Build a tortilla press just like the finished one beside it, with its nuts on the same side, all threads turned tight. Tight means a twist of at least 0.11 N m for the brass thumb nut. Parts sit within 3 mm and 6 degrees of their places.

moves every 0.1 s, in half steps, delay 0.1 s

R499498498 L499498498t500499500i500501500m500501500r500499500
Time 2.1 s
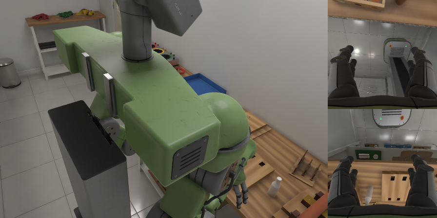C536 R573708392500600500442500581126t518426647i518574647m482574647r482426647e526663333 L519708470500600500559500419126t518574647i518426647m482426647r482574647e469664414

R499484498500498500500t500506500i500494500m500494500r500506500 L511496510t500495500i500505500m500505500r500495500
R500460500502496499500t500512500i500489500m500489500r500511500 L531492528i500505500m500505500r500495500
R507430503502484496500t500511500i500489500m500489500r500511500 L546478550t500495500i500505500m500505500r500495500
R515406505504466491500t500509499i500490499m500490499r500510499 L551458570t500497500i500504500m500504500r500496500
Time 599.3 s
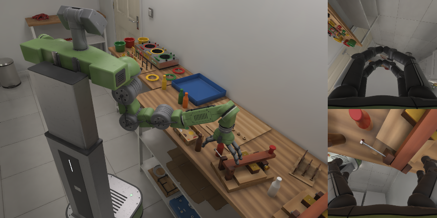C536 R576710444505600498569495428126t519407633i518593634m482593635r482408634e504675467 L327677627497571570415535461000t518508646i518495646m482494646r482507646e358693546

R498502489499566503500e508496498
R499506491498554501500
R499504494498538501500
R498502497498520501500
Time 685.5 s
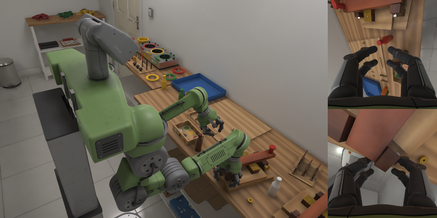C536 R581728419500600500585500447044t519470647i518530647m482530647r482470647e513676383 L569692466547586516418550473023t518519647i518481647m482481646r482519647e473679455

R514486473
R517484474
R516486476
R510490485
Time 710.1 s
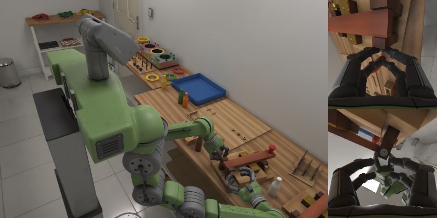C536 R588713417470513595415542468031t518476631i518523631m482523631r482477631e531694366 L578719450549586515418551473008t518512645i518488645m482494646r482504646e473685450

L498498501
hold
hold
hold
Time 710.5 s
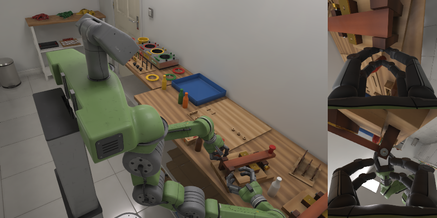C536 R588714417470513595415542468031t518476631i518523631m482523631r482477631e531694366 L578719450549586515418551473008t518512645i518488645m482494646r482504646e473685450

hold
Rt500499502i500502502m500502502r500498502
Rt500488510i500512510m500513510r500488510
Rt500473516i500531517m500531517r500469517
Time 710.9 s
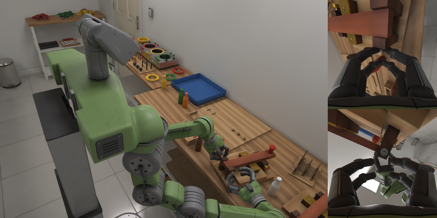C536 R588714417470513595415542468037t518473634i518527634m482526634r482474634e531694366 L578719450549586515418551473008t518512645i518488645m482494646r482504646e473685450

R497498499t501457513i500539514m500539514r500461514
Rt501466506i500534506m500534506r500466506
Rt500477499i500523499m500523499r500477499
Rt500490498
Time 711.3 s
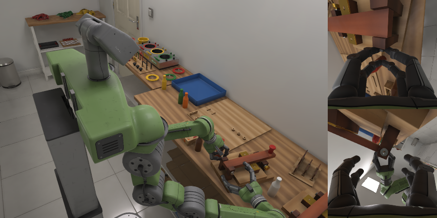C536 R588714417470513595415542468118t519433648i518566648m482566648r482434648e531693366 L578719450549586515418551473008t518512645i518488645m482494646r482504646e473685450

Rt500495499i500505499m500505499 Lm500521487r500479487
Lm500519487r500481487
Lm500521488r500479487
R500494493497500499500t500511500i500494500m500494500r500506500 Lm500520489r500480488
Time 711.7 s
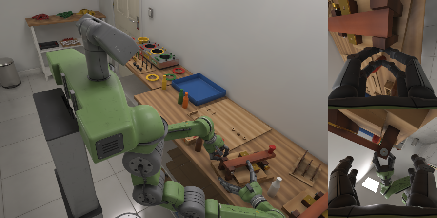C536 R588714417470513595415542468126t518426646i518574646m482574646r482426647e531693366 L578719450549586515418551473008t518512645i518488645m482494645r482504645e473685450

R506488478493500500500t500514500i500488500m500488500r500511500 Lm500521489r500479489
R511486472486500499500t500512500i500488500m500488500r500512500 Lm500520489r500480489
R512488477477502500500t500508500i500489500m500489500r500511500 Lm500522488r500479488
R511492484469502500500t500505500i500489500m500488500r500511500
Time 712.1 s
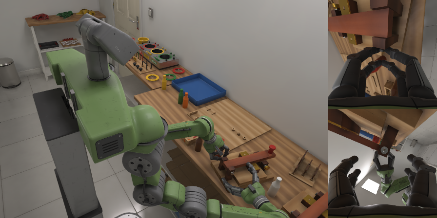C536 R590712412471520593415540465106t518440646i518562647m482562647r482438647e532690364 L578719450549586515418551473008t518512645i518488645m482493645r482504645e473685450

R510494489468502498500t500505500i500489500m500488500r500511500
R510496494468502498500t500505500i500489500m500488500r500511500
R509498495467504499500t500506500i500489500m500488500r500511500
R509496495468504498500t500507500i500488500m500488500r500511500
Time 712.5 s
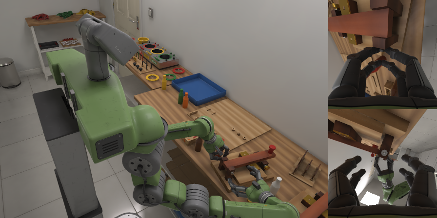C536 R593712410473544585415530457084t518447647i518547647m482546647r482453647e534687365 L578719450549586515418551473008t518512645i518488645m482494645r482504645e473685450

R509498495468504498500t500508500i500488500m500488500r500511500
R509500495468506498500t500509500i500488500m500488500r500512500
R507500496468506498500t500509500i500488500m500488500r500512500
R505502497468506498500t500509500i500489500m500495500r500512500e504480511
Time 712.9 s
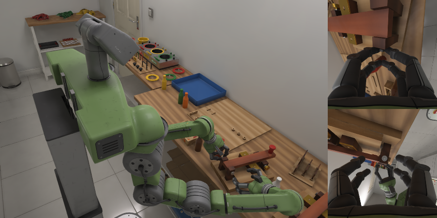C536 R596713408476561576413522455063t518456647i518535647m482534647r482464647e534685367 L578719450549586515418551473008t518512645i518488645m482494645r482504645e473685450

R508500498468506498500t500511500i500495500m500495500r500506500
R508502498469506495500t500512500i500496500m500496500r500505500
R506504499469506495500t500501500i500497499m500497499r500503499
R506504499469508495500t500511497i500479494m500479494r500520494
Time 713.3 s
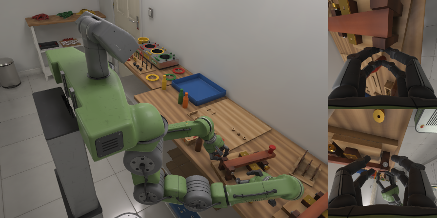C536 R598714407481577561412514455042t518470647i518527647m482527647r482473647e534682371 L578719450549586516418551473008t518512645i518488645m482494645r482504645e473684450

R506504499469508495500t500503500i500499500m500499500r500501500
R506506499469508495500t500504500
R509508499469508495500t500500501
R507508500469508495500
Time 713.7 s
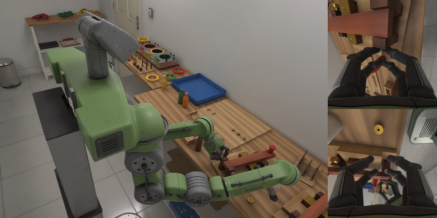C536 R600716406486590542410506458033t518473646i518523646m482523646r482477646e535682375 L578719450549586515418551473008t518512645i518488645m482494645r482504645e473684450

R507508500470508492500r500498500
R506510499470508492500
R506514499470508492500
R507518500470510492500
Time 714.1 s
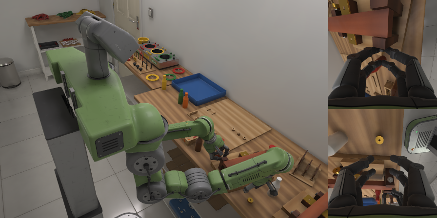C536 R603719405493597522407501463035t518474646i518525647m482525647r482474647e535683379 L578719450549586515418551473008t518512645i518488645m482494645r482504645e473684450

R505520501470510492500
R505526501472508491500
R505534501473508490500
R504538500477506493500
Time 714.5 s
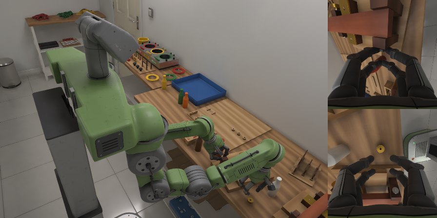C536 R605725405499600501405499469035t518474646i518525647m482525647r482474647e535687385 L578719450549586515418551473008t518512645i518488645m482494645r482504645e473684450

R500536500485504495500
R498526501492502495500
hold
Re495464499
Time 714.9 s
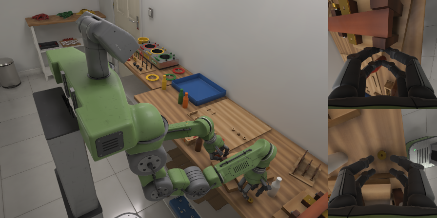C536 R606732405502600491404500472035t518474646i518525647m482525647r482474647e534691386 L578719450549586515418551473008t518512645i518488645m482494645r482504645e473684450

R497498499
Re496460498
Re496460498
hold
hold
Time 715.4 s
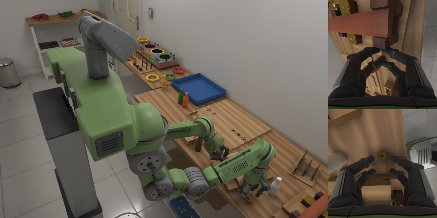C536 R606732404503600491404500472035t518474646i518525647m482525647r482474647e534691386 L578719450549586515418551473008t518512645i518488645m482494645r482504645e473684450

R497514502
R496530505501500502500
R496532505
R498524501
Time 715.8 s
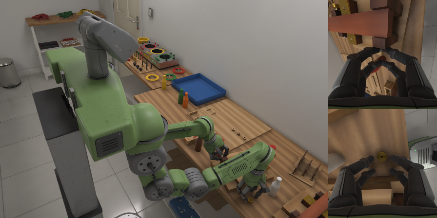C536 R605737405502600492404499471035t518474646i518525647m482525647r482474647e534693386 L578719450549586515418551473008t518512645i518488645m482494645r482504645e473684450

R498512501
hold
R496500500
Rt500502500i500497500m500497500r500502500
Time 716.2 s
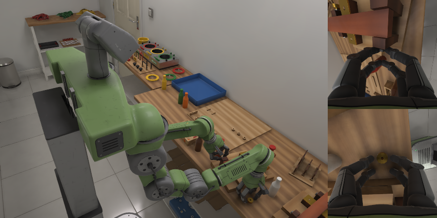C536 R606739405502600492404500472035t518474646i518525647m482525647r482474646e533694386 L578719450549586515418551473008t518512645i518488645m482494645r482504645e473684450

Rt500508500i500491500m500492500r500508500
Rt500503501i500498500m500498500r500502500
Rt500504499i500493498m500493498r500507498
Rt500508497i500487496m500487496r500513496
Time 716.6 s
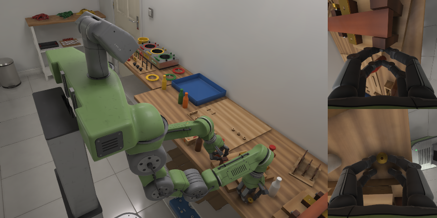C536 R605739405502600492404499472025t518479647i518520646m482521646r482479646e533694386 L578719450549586515418551473008t518512645i518488645m482494645r482504645e473684450

Rt500512496i500482494m500482494r500518494
R498496501
Rt500511496
Rr500504499
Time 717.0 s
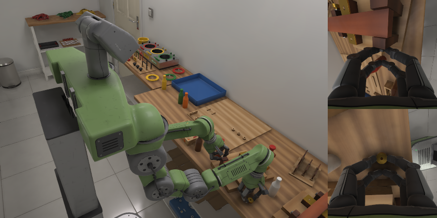C536 R606739405502600492404499472020t518481646i518517646m482506642r482493642e533694386 L578719450549586515418551473008t518512645i518488645m482494645r482504645e473684450

Rm500497499
hold
hold
R497478499
R496454500503500501500
